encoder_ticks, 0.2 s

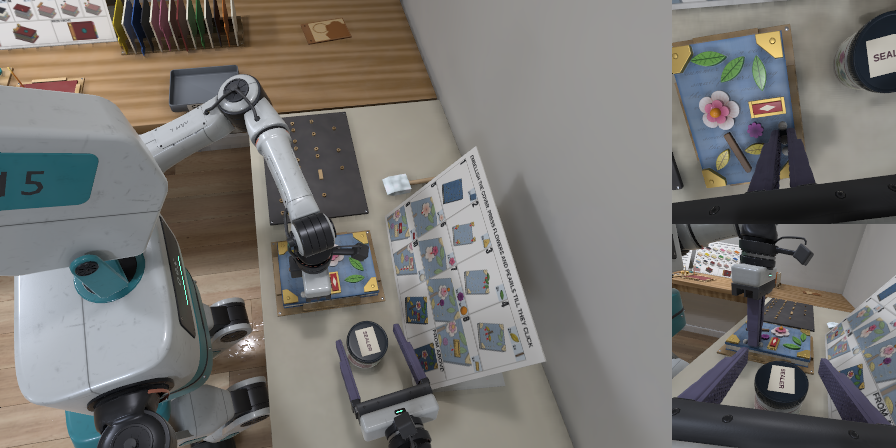R joints 81 76 -88 101 -20 60 -87, 438 -186 96, 7 95 -31, 100 -7 0, 105. L joints 108 8 -96 97 -72 85 76, 378 -36 37, 0 0 -100, -19 -98 0, 11. Torso joints 207. Base. Camera 284 -343 898, 20 45 -87, 94 -35 3
2966,2918,1049,3198,1816,2736,1056,105,3277,2134,958,3147,1224,3013,2915,11,207,0,0,2048

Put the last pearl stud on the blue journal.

2965,2917,1049,3196,1816,2737,1056,105,3267,2133,949,3150,1214,3003,2917,8,207,0,0,2048
